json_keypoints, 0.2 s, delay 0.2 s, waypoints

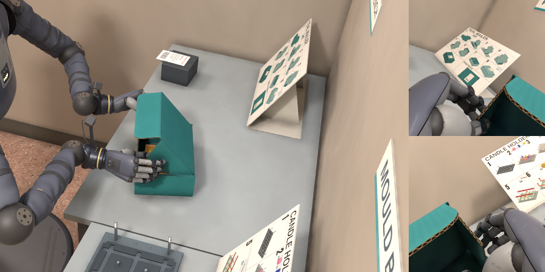R 534 -163 881, 86 42 -28, 49 -84 25, 45, tips 15 19 125, 21 83 125, 4 75 126, -12 71 122, -27 75 110. L 543 55 886, 84 -48 -26, -54 -81 -25, 2, tips 18 -40 125, 25 -60 127, 6 -55 127, -10 -43 56, -22 -42 51. Base. Camera 467 -1248 1838, 14 77 -62, 99 -9 11
{"right": {"points": [430.2, -213.7, 914.6, 518.3, -136.4, 873.2, 549.6, -190.5, 889.2], "thumb": [14.9, 19.1, 124.9], "index": [21.2, 82.7, 124.8], "middle": [4.1, 74.7, 125.8], "ring": [-11.9, 70.9, 121.7], "little": [-27.5, 74.6, 110.1]}, "left": {"points": [442.2, 112.2, 917.3, 536.9, 46.0, 883.1, 549.0, 64.1, 888.6], "thumb": [18.4, -40.1, 124.7], "index": [24.9, -60.0, 126.6], "middle": [6.4, -55.1, 127.0], "ring": [-10.3, -43.0, 56.1], "little": [-22.2, -42.1, 50.8]}, "base": [0.0, 0.0, 0.000]}

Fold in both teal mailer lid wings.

{"right": {"points": [430.5, -213.9, 914.2, 515.5, -131.4, 871.3, 552.8, -195.9, 890.2], "thumb": [15.0, 10.7, 124.0], "index": [20.7, 82.4, 125.5], "middle": [4.1, 82.6, 124.8], "ring": [-13.0, 82.9, 121.7], "little": [-27.4, 84.4, 108.9]}, "left": {"points": [445.4, 111.0, 917.2, 539.1, 44.8, 880.7, 550.2, 60.7, 885.6], "thumb": [21.3, -52.1, 120.6], "index": [22.7, -49.9, 123.5], "middle": [5.2, -44.1, 121.3], "ring": [-10.6, -42.5, 56.0], "little": [-21.8, -42.2, 50.8]}, "base": [0.0, 0.0, -0.001]}
